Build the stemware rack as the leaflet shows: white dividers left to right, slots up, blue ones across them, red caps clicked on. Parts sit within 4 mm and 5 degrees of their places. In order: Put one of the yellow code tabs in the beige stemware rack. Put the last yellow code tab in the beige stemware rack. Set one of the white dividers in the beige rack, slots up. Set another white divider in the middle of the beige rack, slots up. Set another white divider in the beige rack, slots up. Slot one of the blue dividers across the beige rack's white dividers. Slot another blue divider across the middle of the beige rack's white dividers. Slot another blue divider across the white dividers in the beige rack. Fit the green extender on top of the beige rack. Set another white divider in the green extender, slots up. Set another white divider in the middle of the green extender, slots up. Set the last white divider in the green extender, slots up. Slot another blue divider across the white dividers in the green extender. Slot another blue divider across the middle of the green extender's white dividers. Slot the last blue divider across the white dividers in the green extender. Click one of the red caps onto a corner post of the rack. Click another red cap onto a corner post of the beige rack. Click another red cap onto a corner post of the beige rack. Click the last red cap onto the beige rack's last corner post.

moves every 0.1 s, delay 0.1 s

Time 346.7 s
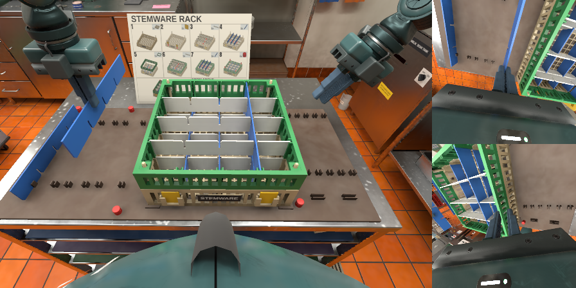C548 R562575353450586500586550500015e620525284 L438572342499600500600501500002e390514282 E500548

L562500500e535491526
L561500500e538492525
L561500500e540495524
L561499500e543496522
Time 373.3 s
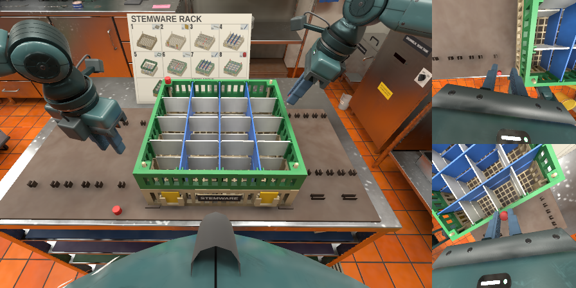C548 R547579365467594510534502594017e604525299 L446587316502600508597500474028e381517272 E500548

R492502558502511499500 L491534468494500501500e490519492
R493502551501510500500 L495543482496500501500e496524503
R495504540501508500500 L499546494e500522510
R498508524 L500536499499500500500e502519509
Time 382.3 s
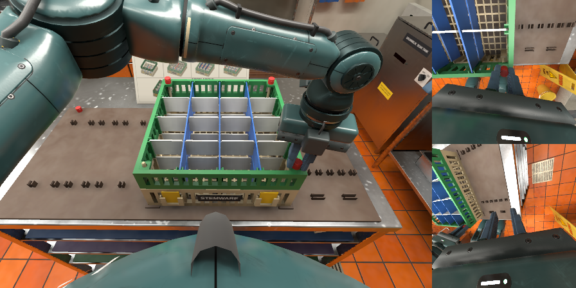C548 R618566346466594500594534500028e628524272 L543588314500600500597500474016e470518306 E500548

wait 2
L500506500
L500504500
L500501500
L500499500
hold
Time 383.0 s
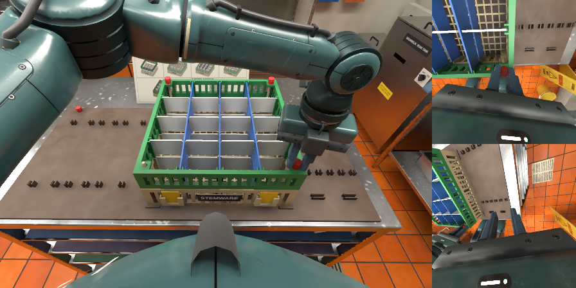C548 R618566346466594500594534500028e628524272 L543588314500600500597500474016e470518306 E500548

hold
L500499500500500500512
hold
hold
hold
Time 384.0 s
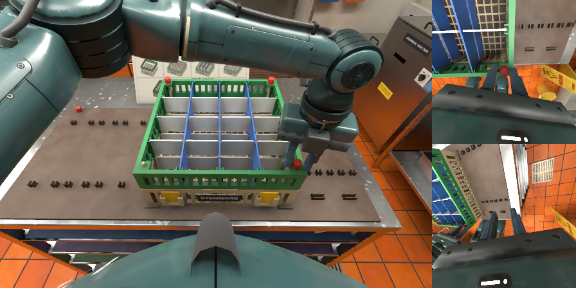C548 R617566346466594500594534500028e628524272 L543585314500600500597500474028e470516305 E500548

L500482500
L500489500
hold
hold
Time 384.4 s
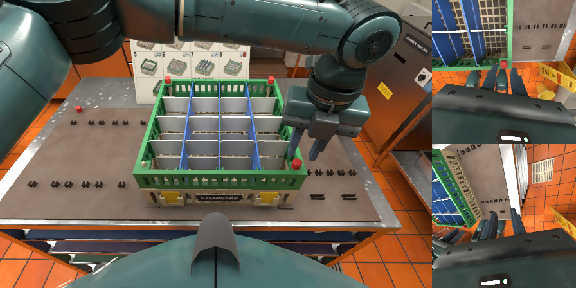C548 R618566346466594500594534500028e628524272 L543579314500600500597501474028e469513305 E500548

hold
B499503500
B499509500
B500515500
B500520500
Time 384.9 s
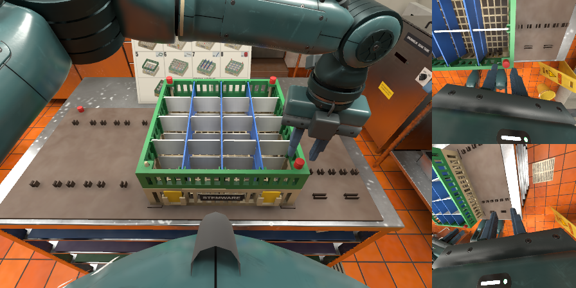C548 R617566346465594500594535500028e628524272 L543579314499600500597501474028e469514305 E500548

B500524499
B500528499
B499531500
B499533500
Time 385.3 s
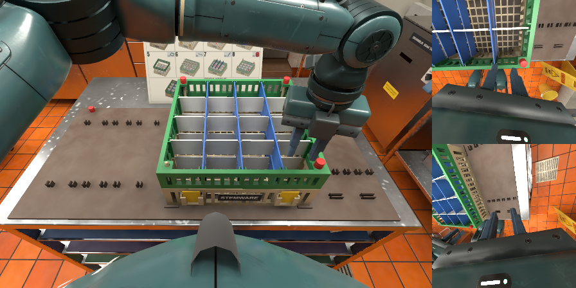C548 R617566346466594500594534500028e628524272 L543579314499600500597501474028e469514304 E500548

B500535499
B500535499
B499533500
B499531500
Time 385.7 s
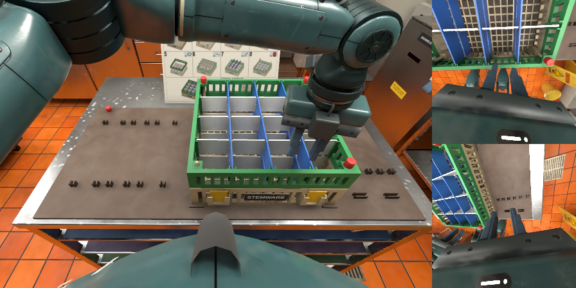C548 R618566346466594500594534500028e630524272 L543579314500600500597501474028e471513304 E500548

B500528499
B500525499
B500520500
B500515500
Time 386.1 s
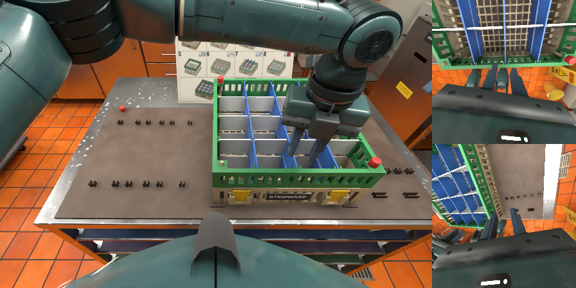C548 R618566346466594500594534500028e629524271 L543579314500600500597500474028e471513304 E500548

B500509500
hold
hold
hold
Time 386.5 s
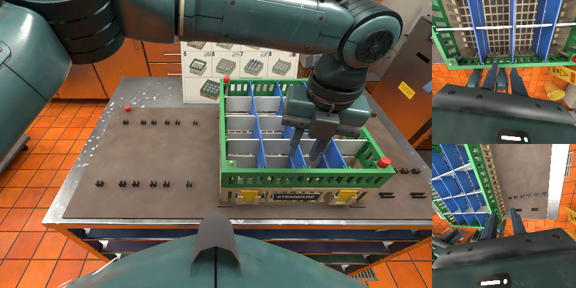C548 R618566346466594500594534500028e628524272 L543579314500600500597500474028e469514304 E500548

hold
hold
L493500505501500500500
L485501511502500499500
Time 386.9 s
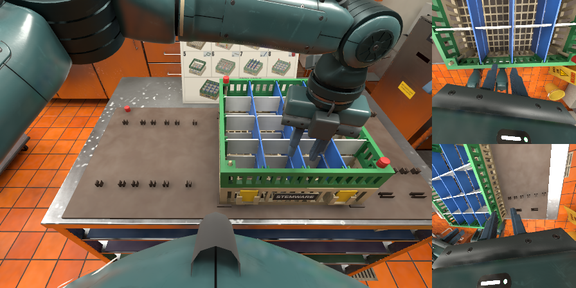C548 R618566346466594500594534500028e628524272 L542579314500600500596501474028e469514305 E500548

L472502520503500499500
L461503528504500499500
L454504533505500499500e456495505
L450504535506500498500
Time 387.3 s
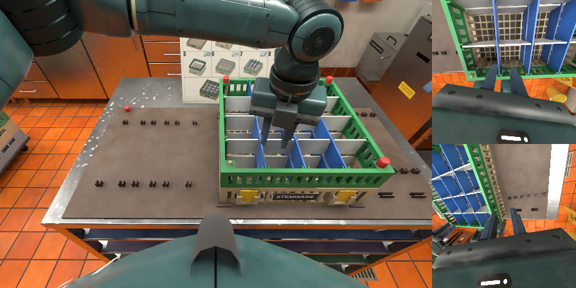C548 R618566346466594500594534500028e628524272 L528580324501600506597500474028e457513307 E500548

L450503536507500498500
L450504536506500499500
L450504536506500499500e458503496
L450503536506500499500e460502493
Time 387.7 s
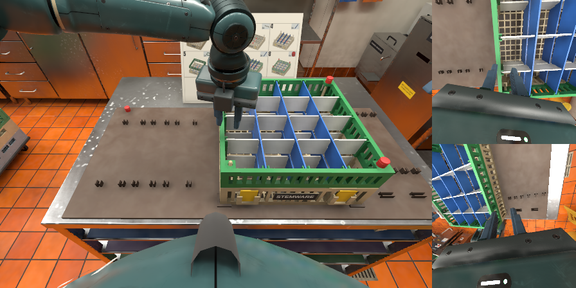C548 R618566346466594500594534500028e628524272 L506582340504599515596500474028e437513307 E500548

L449503536506500499500e462504492
L449503536506500499500e464507491
L450503536506499498500e467508490
L450504536506499498500e469509489
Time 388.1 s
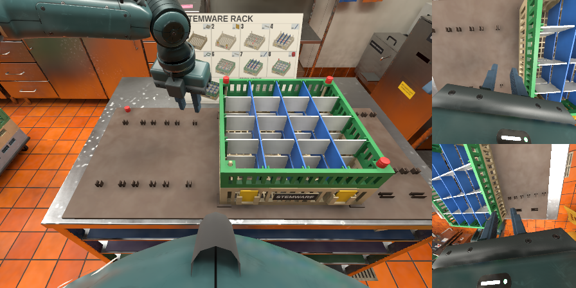C548 R618566346466594500594534500028e628524272 L480584358507597525597500474028e416516303 E500548

L450503536506500499500e473511490
L450503535506500499500e476511490
L450503535507500499500e479512491
L449504536507500499500e483511492
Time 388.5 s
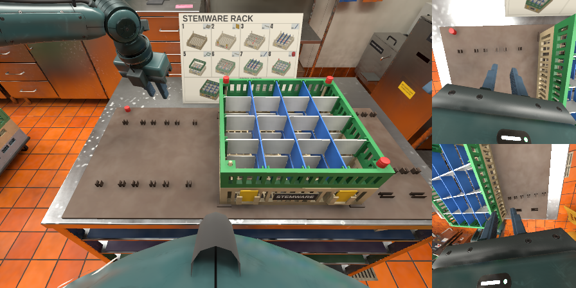C548 R618566346466594500594534500028e628524272 L460585371508594533597501474028e407520299 E500548

L449503536506500498500
L450503536506499498500
L450504536506499498500
L451506534506500499500
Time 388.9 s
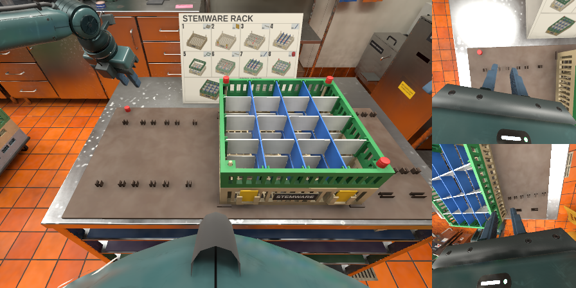C548 R618566346466594500594534500028e628524272 L438587387511590542597500474028e401526297 E500548

L459516529506500499500
L470529522505500499500
L484542513e509521507
L495547505e509523505
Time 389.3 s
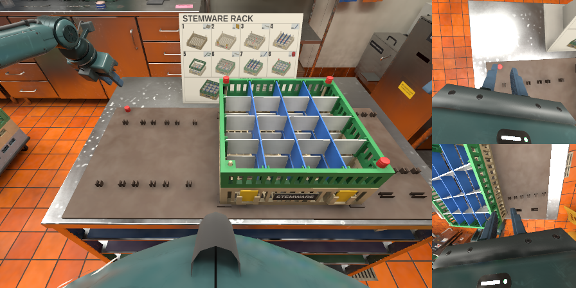C548 R618566346466594500594534500028e628524272 L421596398512587548597501474028e402535298 E500548

L501537501e506520502
L501524500e505511502
L501511500e503505502
hold
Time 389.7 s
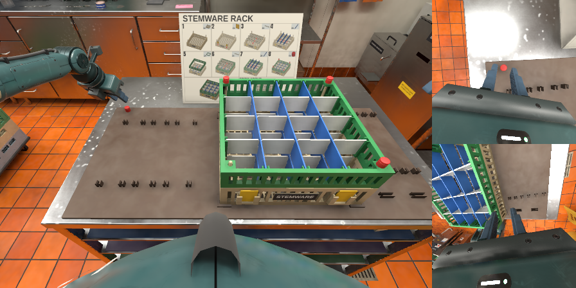C548 R618566346466594500594534500028e628524272 L420610399512587548597501474028e405543300 E500548

hold
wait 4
L501499501
hold
hold
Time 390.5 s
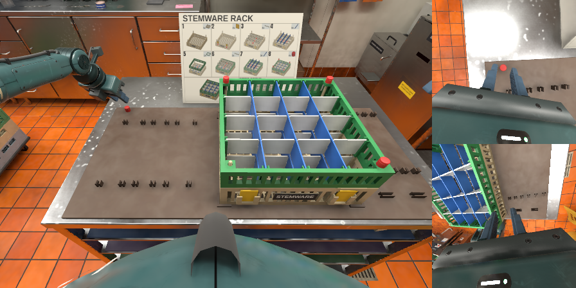C548 R618566346466594500594534500028e628524272 L421610399512587548597501474028e406544300 E500548

hold
L500506501
L501513502
L502519503
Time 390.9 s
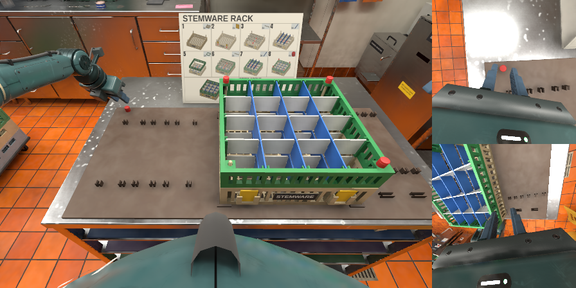C548 R617566346466594500594534500028e628524272 L421612400512587548597501474028e406544301 E500548

L501522504
L501519504
L501514504
L501507502
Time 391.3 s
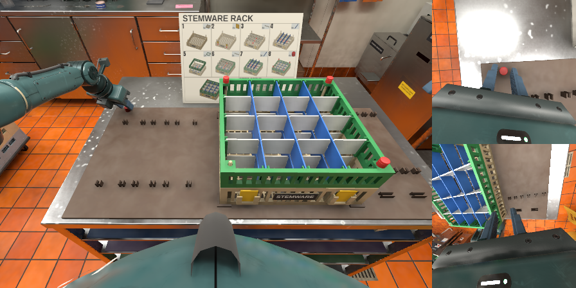C548 R617566346466594500594534500028e628524272 L422620401512587548597501474028e411550303 E500548

hold
L499500500
L499500500500500500472
hold
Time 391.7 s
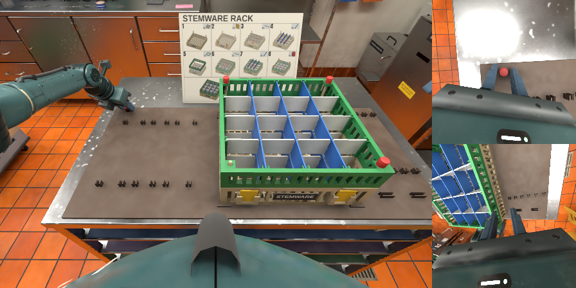C548 R617566346466594500594534500028e628524272 L422621402512587548597501474028e413552303 E500548

hold
hold
hold
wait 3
L500492498
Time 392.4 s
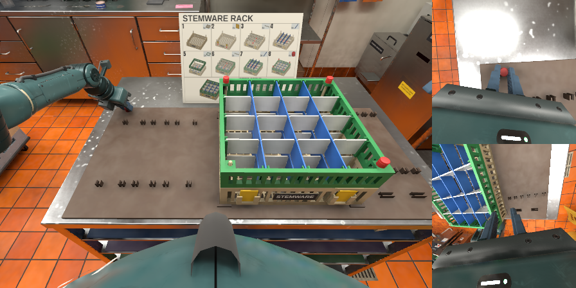C548 R618566346466594500594534500028e628524272 L422622401512587548597501474016e413552303 E500548

L499482496
L498467494
L498453493e479468492
L499444495e484465493
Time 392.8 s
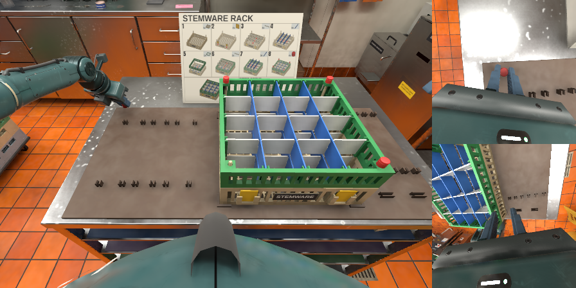C548 R618566346466594500594534500028e628524272 L421613400512587548597501474016e407546301 E500548

L501442496e490469495
L508444492e490470492
L516451485
L528466474
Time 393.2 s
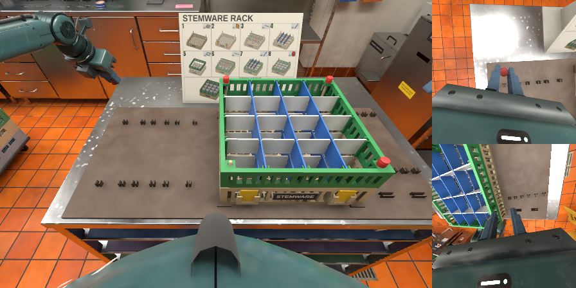C548 R618566346466594500594534500028e628524272 L423586396512587548597501474016e400529296 E500548

L537482465
L542493460
L544499459e493485490
L545501458
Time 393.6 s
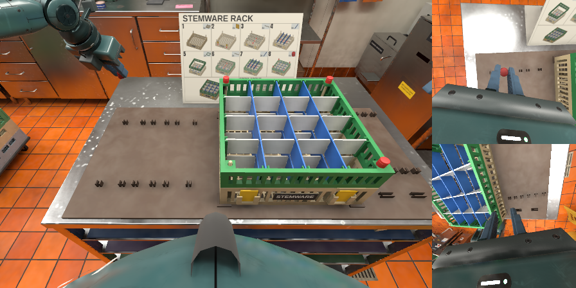C548 R617566346466594500594534500028e628524272 L438578383512587548597501474016e395523291 E500548

L545501458
L545501458
L545501458
L545501458e514489508
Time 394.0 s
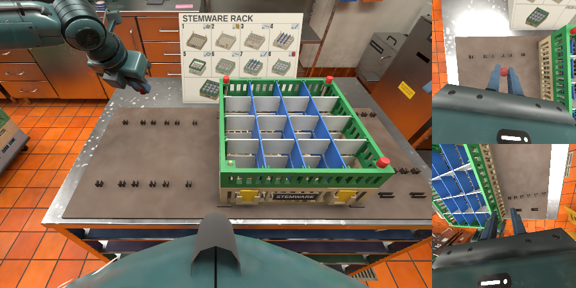C548 R617566346466594500594534500028e628524272 L458578365512587548597501474016e395518290 E500548

L545500458e518487510
L544500458e523490513
L544501459e527490515
L544501459
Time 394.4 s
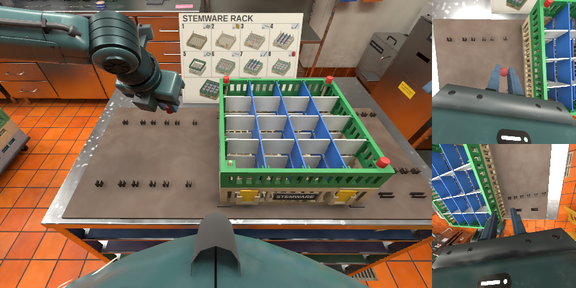C548 R617566346466594500594534500028e628524272 L478578346512587548597501474016e402513294 E500548

L544500458
L544500458
L543501460e547490513
L536501467
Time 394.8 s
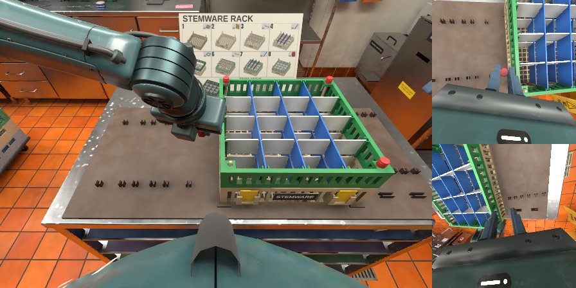C548 R618566346466594500594534500028e628524272 L497579328512587548597501474016e419509301 E500548

L526502475
L514507485
L505511494
L501508499
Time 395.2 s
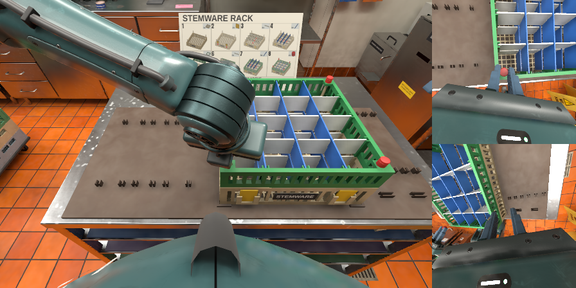C548 R617566346466594500594534500028e628524272 L509580316512587548597501474016e433507305 E500548

hold
hold
L500500500
hold
L500503500
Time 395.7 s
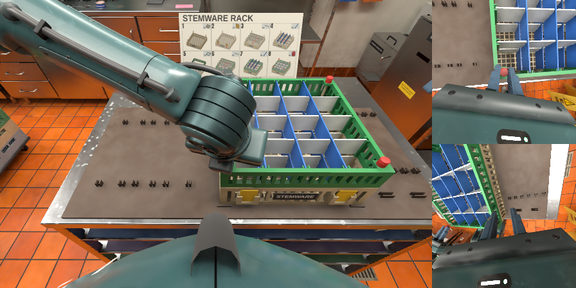C548 R617566346466594500594534500028e628524272 L510582316512587548597501474016e434508305 E500548

L500506500
L500507500
L501507500
L500508500
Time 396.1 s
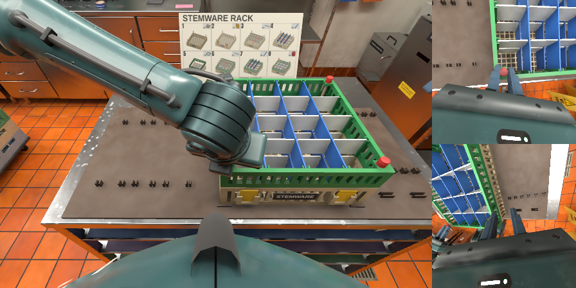C548 R617566346466594500594534500028e628524272 L510584316512587548597501474016e434510306 E500548

L500508500
L500508500
L500508500
L500508500
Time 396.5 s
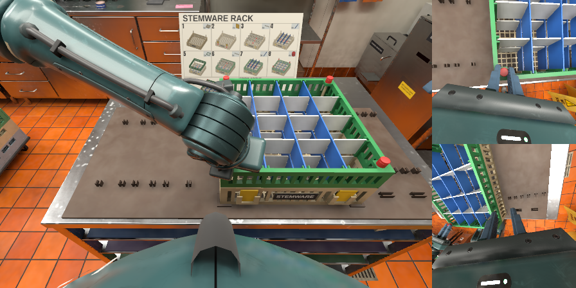C548 R618566346466594500594534500028e628524272 L510587316513586549597501474016e435511307 E500548

hold
L500506500
L500504500
L501501500
L501499500
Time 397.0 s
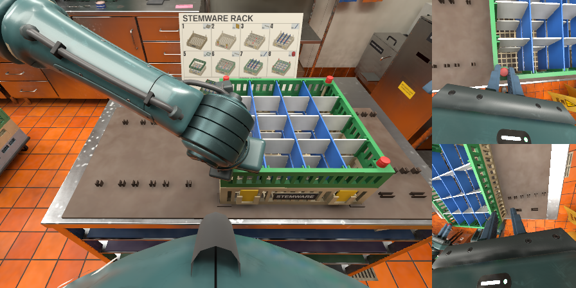C548 R618566346466594500594534500028e628524272 L510586316512587549597501474016e435511307 E500548

hold
hold
L500499500500500500512
hold
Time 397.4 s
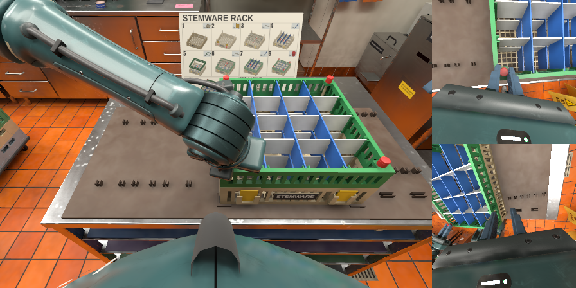C548 R618566346466594500594534500028e628524272 L510586316512587548597501474016e435511307 E500548

hold
L500500500
hold
hold
L500493500e499493498
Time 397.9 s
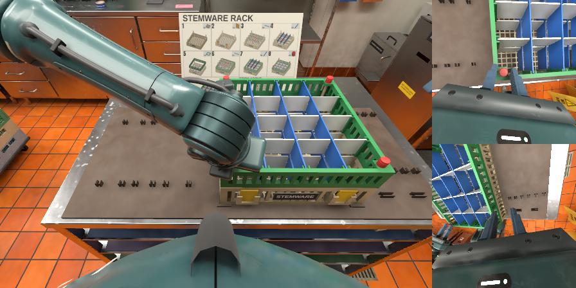C548 R617566346466594500594534500028e628524272 L510586316512587548597501474028e435511307 E500548

L499485500499500500500e496488495
L491477498495499501500
L480472495490497502500
L465472492483495503500
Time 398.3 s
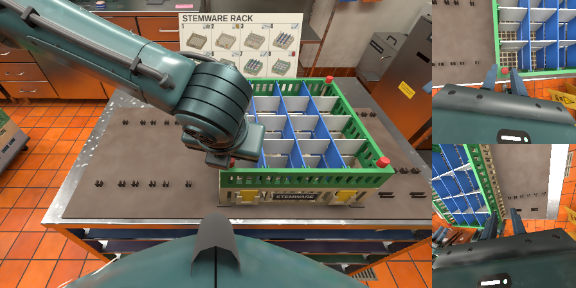C548 R617566346466594500594534500028e628524272 L507579315511589544597500475028e432507305 E500548

L454475489477494505500
L452477488476494505500
L457479489478495504500
L469484492483496504500
